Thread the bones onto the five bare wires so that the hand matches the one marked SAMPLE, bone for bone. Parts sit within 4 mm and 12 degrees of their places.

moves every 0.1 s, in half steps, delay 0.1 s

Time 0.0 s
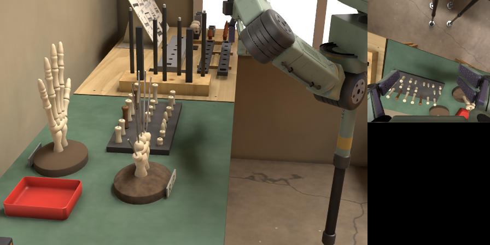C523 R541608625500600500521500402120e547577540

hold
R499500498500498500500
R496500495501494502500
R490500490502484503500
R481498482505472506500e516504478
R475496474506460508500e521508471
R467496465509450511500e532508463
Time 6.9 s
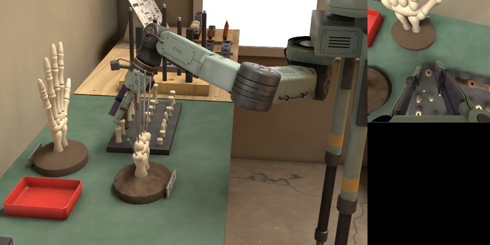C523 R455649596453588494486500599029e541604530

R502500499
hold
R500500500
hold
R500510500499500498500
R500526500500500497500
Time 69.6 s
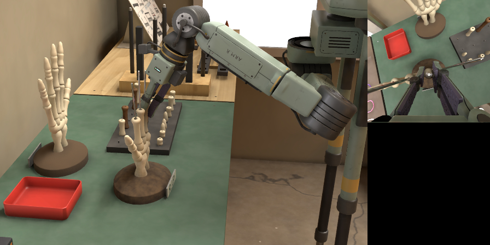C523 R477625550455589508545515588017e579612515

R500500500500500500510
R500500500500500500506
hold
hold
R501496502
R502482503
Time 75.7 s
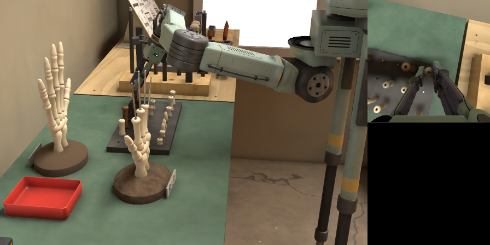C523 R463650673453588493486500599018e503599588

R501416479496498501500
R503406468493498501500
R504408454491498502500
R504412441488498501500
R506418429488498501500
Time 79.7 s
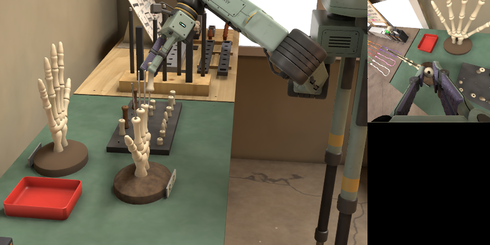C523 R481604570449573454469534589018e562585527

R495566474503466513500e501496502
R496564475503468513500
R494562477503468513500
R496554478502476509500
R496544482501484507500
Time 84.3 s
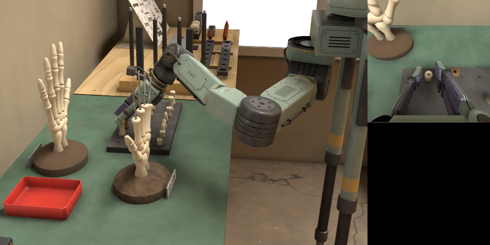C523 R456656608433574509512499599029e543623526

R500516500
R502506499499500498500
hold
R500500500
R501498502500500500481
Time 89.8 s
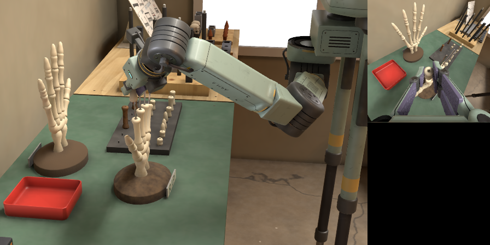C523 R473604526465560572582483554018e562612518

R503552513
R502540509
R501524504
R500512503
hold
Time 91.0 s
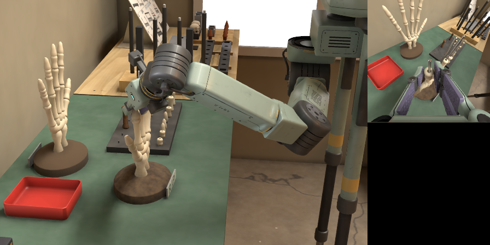C523 R473615529466561572582482554024e567622516

R500490497
R501472494
R499450488500502500500
R496432485
R495416481
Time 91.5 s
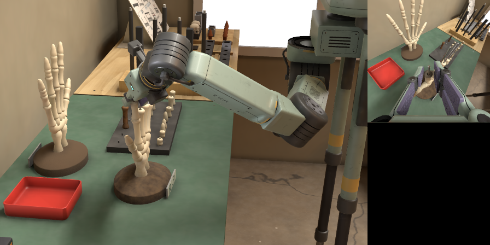C523 R473607527466561572583482553024e564617517

R496404478
R500406503498500501500
R503424546496500501500
R509454582494502499505
R513484601494504499500
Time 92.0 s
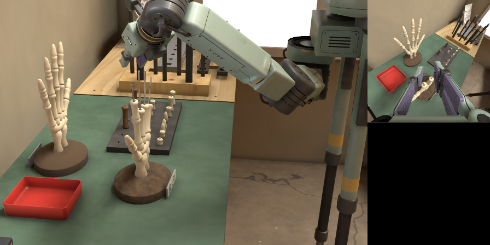C523 R473585530467562571583484553024e557600522

R514508606492504499500e538520483
R516520604492504499500
R517524606492504499500
R515530607492506499500
R515536607492506499500
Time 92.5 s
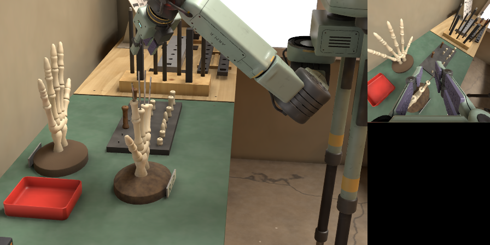C523 R477587556469568567584487552029e565604519

R514538606492506499500
R515540603492506499500
R516542604490506497500
R515544603490506497500e491490505
R515546603490506500500e483488508
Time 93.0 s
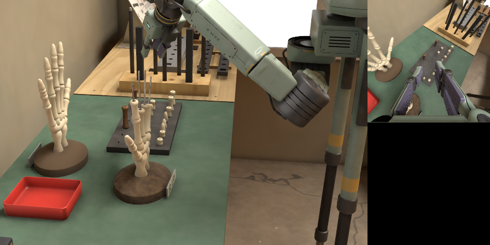C523 R481598587474575561587491549029e564606519

R515548603490506500500e476486511
R513550601489504499500
R515552600490504497500
R515552600492506499500
R514554596492506499500
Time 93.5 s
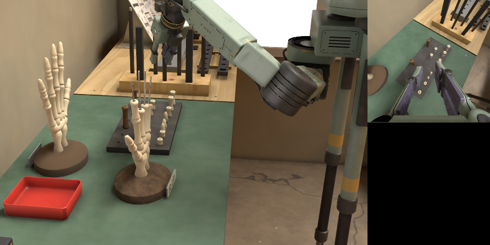C523 R485610611477580555589495546029e558601522

R514558596490506500500
R513560594490504500500
R513562591492504499500
R512566590492504499500
R513570584492504499500
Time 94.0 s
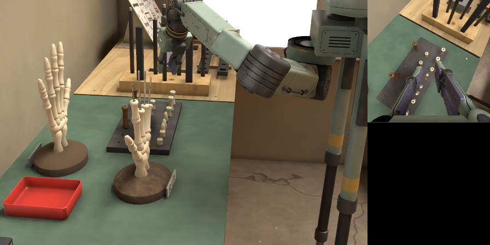C523 R489627639480586548591498542029e545594531

R512572577493504501500e437500547
R509574567494504499500e435524541
R507570551e449526532
R505560529
R504540515
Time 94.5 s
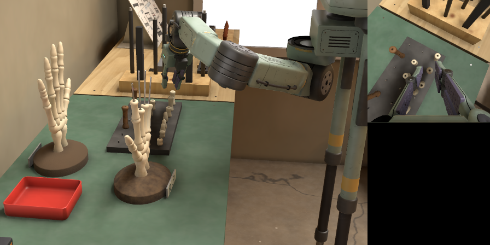C523 R491646656482588543592499539029e529595542

R501518504
hold
hold
hold
R497520500498500501500
R497540500
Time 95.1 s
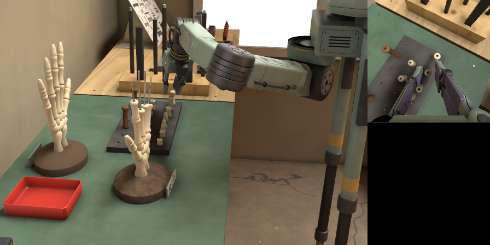C523 R492650657482588544592499539029e528596543

R498550501
R500546500
R500532500
R500516500
hold
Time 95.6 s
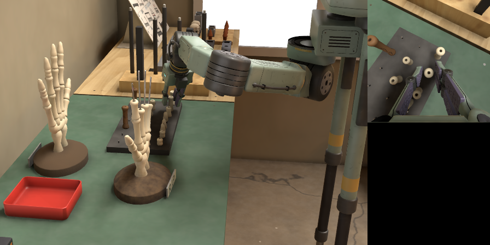C523 R491661657482588543592500539029e526600543

hold
R500500500500500500480
hold
hold
hold
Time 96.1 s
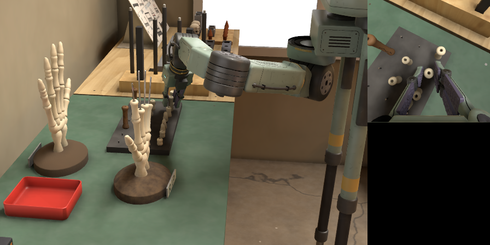C523 R491661657482588543592500539025e526600543

hold
hold
R500498500
R502484499
R500466497
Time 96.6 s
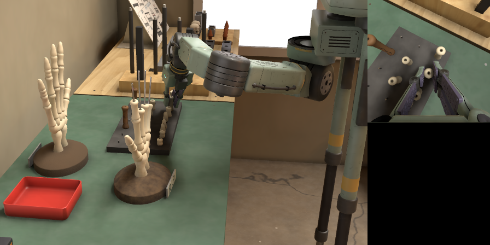C523 R491661657482588543592500539017e526600543

R498446491500498500500
R495430484500494500500
R490418465500488500500
R486410447502480499500
R485412433502474499500
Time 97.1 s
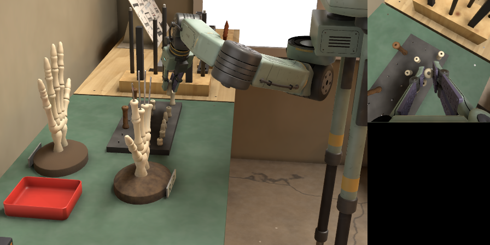C523 R490643651478588542589500545017e531594541

R484418424500472497500e555482467
R480424416500472497500e543508467
R479430412502470499500e543514467
R478434408500468500500
R478440408499468498500
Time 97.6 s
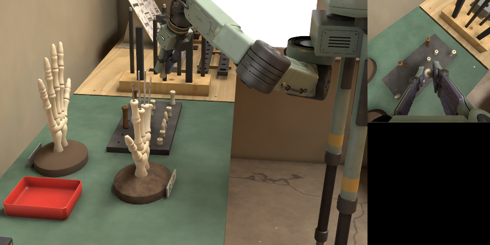C523 R485622630469588537574498567017e545592531

R479442405499466498500
R476442402502464499500
R476446402502466499500
R478448400500466500500e533496490
R478450398499466498500e520508490
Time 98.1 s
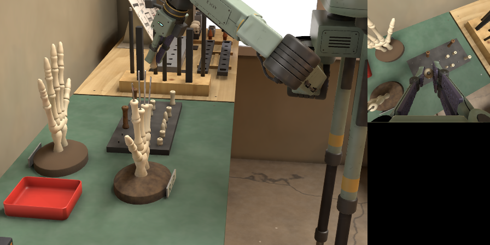C523 R479607604461588526551497586017e559587526

R480452396499466498500e521498494
R479456399502466499500
R479454395500466500500
R479456392500468500500
R481460395499470498500e502502499
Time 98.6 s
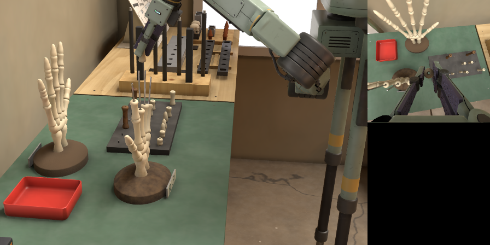C523 R474594576455588514522496597017e566586525

R483462394499472498500e493508498
R481468395500474500500
R484470398500476500500
R488478407498480501500e501498502
R494488424498488501500e498508497
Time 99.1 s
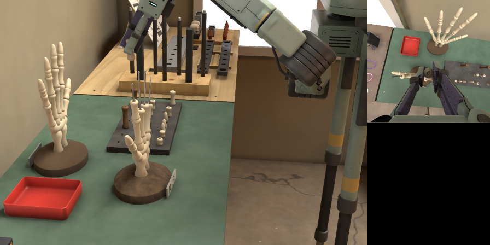C523 R470585549454589504498494600017e567585525

R500498444e499510496
R501502469
hold
hold
hold
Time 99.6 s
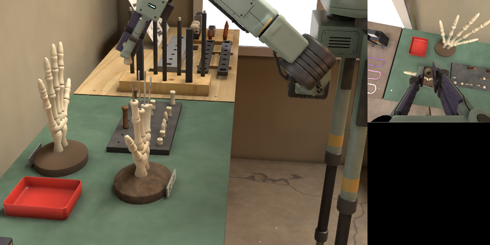C523 R469584538453588502495495600017e567587524

R517502502
R531506504
R531508504
R520510502500500497500
R511514501
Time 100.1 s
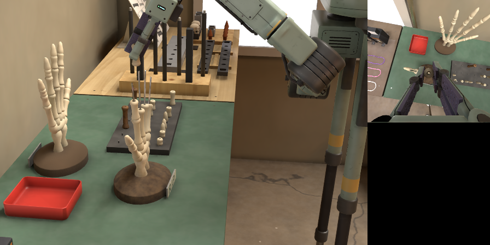C523 R474585539453588502495495600017e571588523

R504514502
R501516502
R500518500
R500526500
R500536503
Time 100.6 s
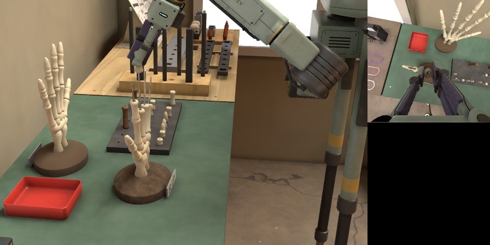C523 R476590539454589502495495600017e573590521

R500550503
R500560503
R500564503
R502562503
R502554503
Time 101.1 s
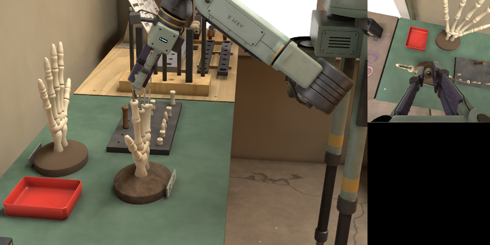C523 R475604540454589502495495600017e576598518

R502542503
R500526503
R500512503
hold
R500500500
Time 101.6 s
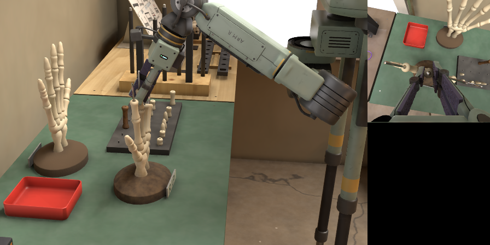C523 R476612541454589502495495600017e578604516

hold
hold
R500500500500500500510
R500500500500500500506
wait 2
R502490499
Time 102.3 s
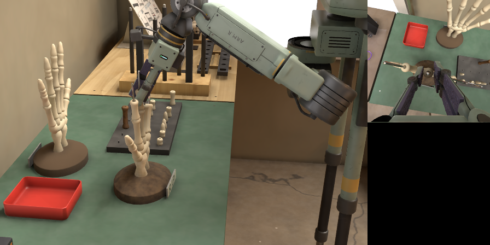C523 R476612541454589502495495600024e578604516

R502472499
R500448497
R499428496
R500414500
R500404510
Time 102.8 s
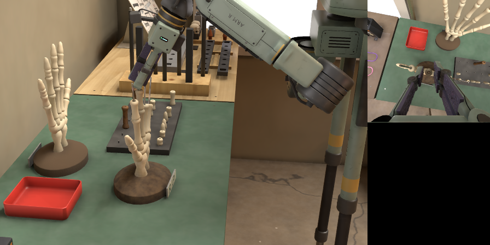C523 R476600540454589502495495600024e576598518

R503422536500502500500
R508460575498506501500
R512494603498510501505
R514514611500512500500
R514522609500514500500
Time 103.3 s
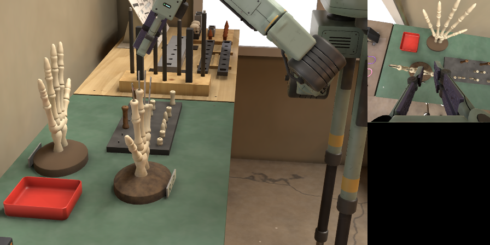C523 R478587557454589504500496600025e572587523

R515528610500516500500e477506503
R514532609501516502500e471506505
R514536611500518500500e468502507
R513536607500518500500e465498510
R514538609500518500500
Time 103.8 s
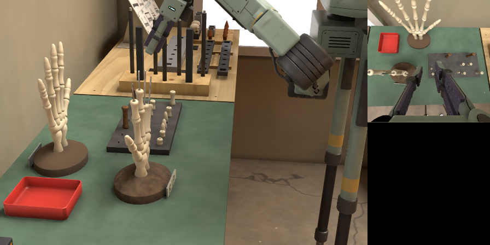C523 R482595586455589510515497599029e566587525

R514540606500518500500
R513542604500520500500
R512542603500520500500e438514521
R513544601500518500500e424526524
R513548604501518502500e428518531
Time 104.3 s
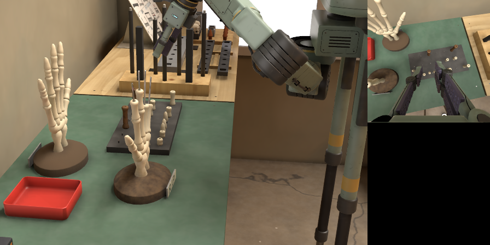C523 R485605612456589515530498596029e553586530

R512548600501518502500
R512552600500520500500
R512554597500518500500e430514547
R514556596498516501500e419530553
R511558595500516503500
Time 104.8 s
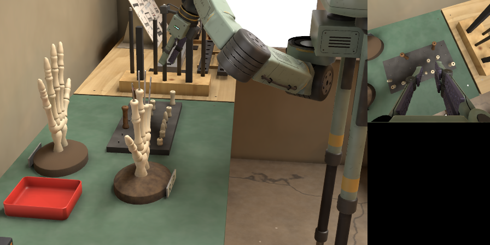C523 R489620641459589522546499589029e535588541

R512564593501516502500
R511568585500516500500
R510572578500514500500
R508572565501512502500
R507568548501508502500
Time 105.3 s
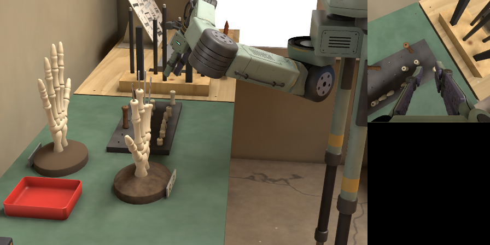C523 R492639665462589527558500581029e518592557

R503558526
R501542512
hold
R500504500
hold
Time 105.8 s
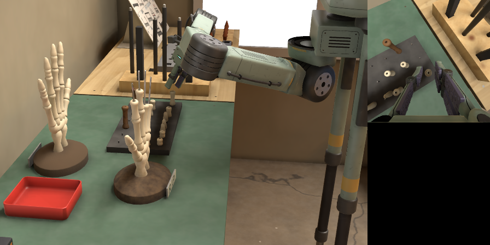C523 R493650670462588528560500580029e513596563

hold
R499520498500502500500
R499540498
R499552498
R500548500
R500532500
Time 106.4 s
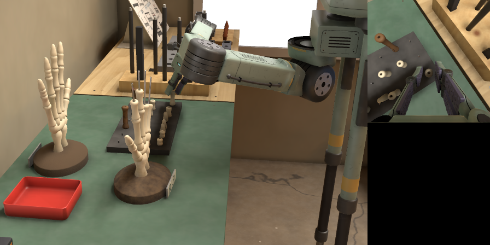C523 R493657670463588528561500580029e512599562

R500516500
hold
hold
R502500499500500500481
hold
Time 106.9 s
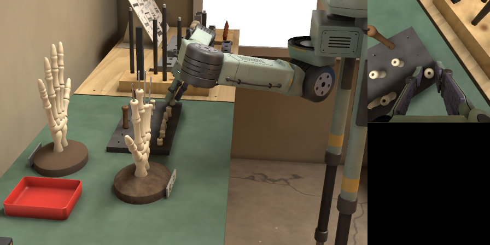C523 R492661670462588529561500580029e512601562

R500500500
hold
hold
hold
R500498500500500500494
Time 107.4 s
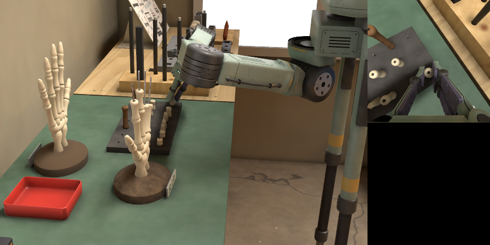C523 R493661670462588529561500580015e512601562

R500486500
R499470498
R498452494
R497436487499504498500
R494424469499508498500
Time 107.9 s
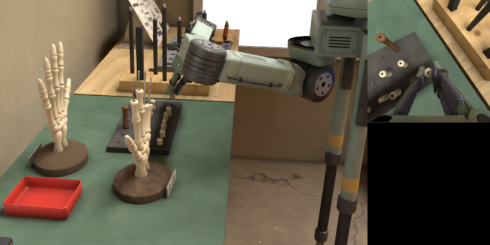C523 R492655669462588529561500579015e513599561

R491418453497510500500e533490454
R488418439497514500500
R487426431496516498500
R484432424496516498500
R484436421494516499500
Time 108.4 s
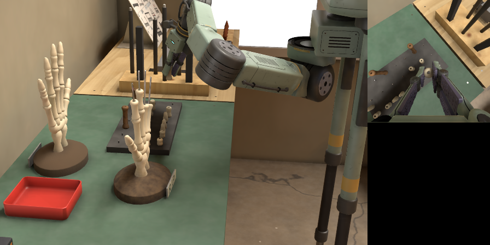C523 R490634656466589531569501572015e522596549

R483438417494518499500
R483442414494518499500
R482444410494518499500
R484448411494518499500
R482450410494520499500
